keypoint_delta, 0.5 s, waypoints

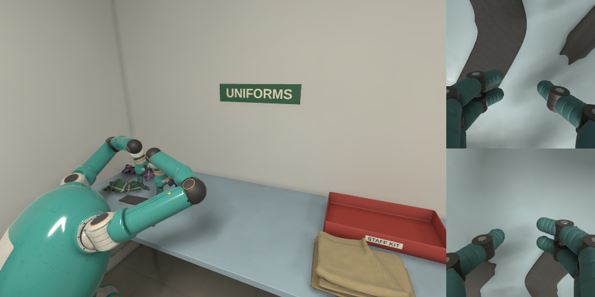R -261 581 1030, 19 97 18, -73 26 -63, 35, tips 0 -26 145, 12 25 147, -12 25 147. L -398 584 1176, 19 97 17, 72 -26 64, 36, tips 0 27 145, 12 -26 147, -12 -26 146. Base. Camera 735, -1 32 95, 100 3 0

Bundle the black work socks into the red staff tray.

R499500498506498504500501499t500500500i500501500m500501499 L499500498505498505498502499t500500500i500500500m500500500 B500537491
